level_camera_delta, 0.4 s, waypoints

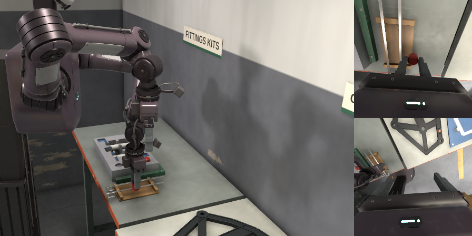R -69 472 1030, 0 100 0, 12 0 -99, 110. L -129 761 1258, 1 100 0, 40 0 -92, 29. Base. Camera 1630, 1 37 93, 100 -3 0

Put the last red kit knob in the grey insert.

R500500500500500500500 L437471620501500501491 B500500500
